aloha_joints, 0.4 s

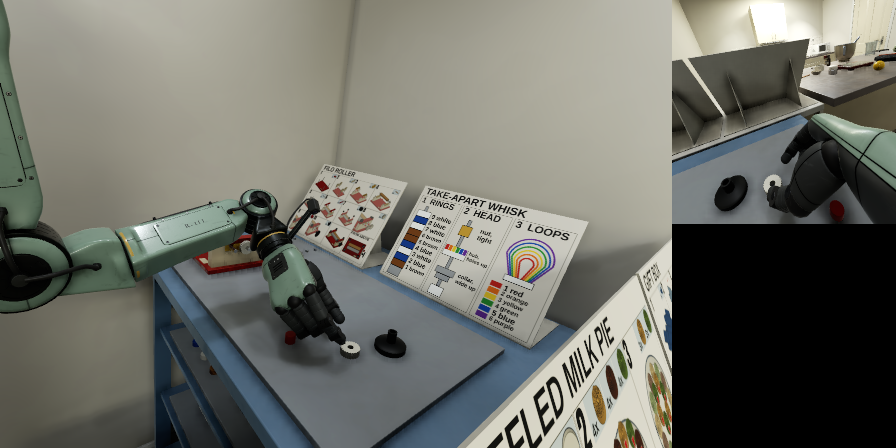R joints -2 -1 104 -57 -99 138, 498 -198 64, 51 -48 -71, -68 -73 0, 24, tips 20 26 148, 20 86 150, 8 52 89, -13 48 80. Torso joints 741. Base. Camera 123 -541 370, 68 69 -25, 73 -68 13
[-0.031, -0.011, 1.824, -0.987, -1.730, 2.408, 0.21, 0.020, 0.026, 0.148, 0.020, 0.086, 0.150, 0.008, 0.052, 0.089, -0.013, 0.048, 0.080, 0.741, 0.000, 0.000, 0.000]

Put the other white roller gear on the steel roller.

[-0.030, -0.012, 1.815, -0.989, -1.719, 2.421, 0.23, 0.020, 0.024, 0.148, 0.020, 0.089, 0.150, 0.008, 0.052, 0.089, -0.013, 0.048, 0.080, 0.741, 0.000, 0.000, 0.000]
